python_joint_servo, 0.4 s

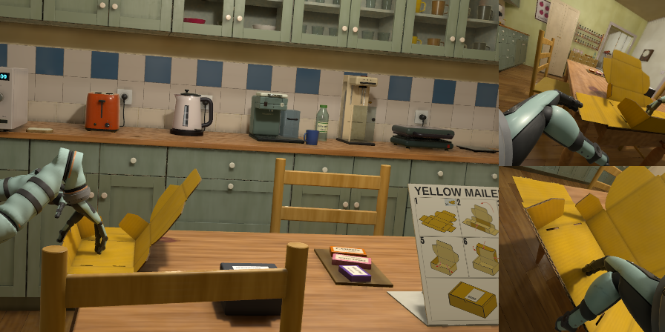R joints 49 11 -23 103 75 -141 77, 493 -50 31, -30 -12 -95, 89 34 -32, 81, tips 13 -8 103, 17 89 104, 4 92 105. L joints -6 26 10 124 84 -53 46, 430 232 35, 24 -87 -42, -96 -26 0, 81, tips 12 9 104, 17 -85 106, 3 -88 105. Torso joints 158. Base. Camera 738 -1514 460, 11 98 -14, 99 -10 8
right.servo_j([0.853, 0.188, -0.409, 1.790, 1.316, -2.455, 1.343])
right.gripper.move(0.081)
right.move_thumb(0.013, -0.008, 0.103)
right.move_index(0.017, 0.089, 0.104)
right.move_middle(0.004, 0.092, 0.105)
left.servo_j([-0.104, 0.445, 0.170, 2.159, 1.461, -0.920, 0.795])
left.gripper.move(0.081)
left.move_thumb(0.012, 0.009, 0.104)
left.move_index(0.017, -0.085, 0.106)
left.move_middle(0.003, -0.088, 0.105)
torso.move(0.158)
base.move(0.000, 0.000, 0.000)

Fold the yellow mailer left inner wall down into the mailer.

right.servo_j([0.854, 0.184, -0.409, 1.738, 1.342, -2.474, 1.353])
right.move_thumb(0.014, -0.006, 0.103)
right.move_middle(-0.001, 0.093, 0.106)
left.servo_j([-0.108, 0.445, 0.170, 2.148, 1.496, -0.909, 0.767])
left.move_thumb(0.012, 0.010, 0.104)
left.move_index(0.017, -0.088, 0.104)
left.move_middle(0.003, -0.087, 0.105)
torso.move(0.157)
